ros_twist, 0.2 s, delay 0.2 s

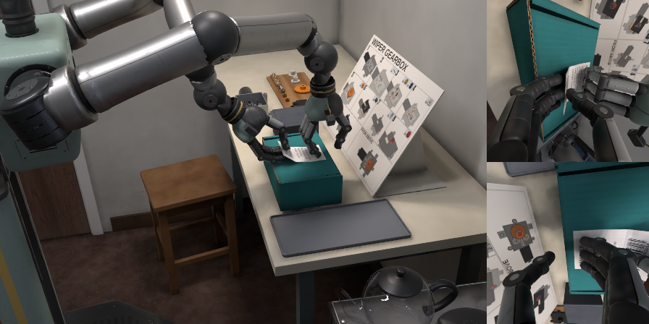R 699 -125 899, 7 1 -100, -99 15 -7, 39, tips 0 -30 145, 23 27 145, 0 27 146, -23 28 146. L 590 -106 908, 71 -11 -70, 69 -12 71, 0, tips 0 5 145, 23 -18 146, 0 -9 147, -23 -18 147. Base. Camera 199 -1228 1579, 21 83 -51, 96 -28 -6

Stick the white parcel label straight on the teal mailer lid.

right_twist: {linear: {x: 0.000, y: 0.000, z: 0.000}, angular: {x: 0.00, y: 0.00, z: 0.00}}
right_gripper: {position: 0.042}
right_thumb: {thumb_x: 0.000, thumb_y: 0.000, thumb_z: 0.000}
right_index: {index_x: 0.000, index_y: 0.000, index_z: 0.000}
right_middle: {middle_x: 0.000, middle_y: 0.004, middle_z: 0.005}
right_ring: {ring_x: 0.000, ring_y: 0.000, ring_z: 0.000}
left_twist: {linear: {x: 0.007, y: 0.005, z: 0.001}, angular: {x: 0.00, y: 0.00, z: 0.00}}
left_gripper: {position: 0.000}
left_thumb: {thumb_x: 0.000, thumb_y: 0.000, thumb_z: 0.000}
left_index: {index_x: 0.000, index_y: 0.000, index_z: 0.000}
left_middle: {middle_x: 0.000, middle_y: 0.000, middle_z: 0.000}
left_ring: {ring_x: 0.000, ring_y: 0.000, ring_z: 0.000}
cmd_vel: {linear: {x: 0.000, y: 0.000}, angular: {z: 0.00}}
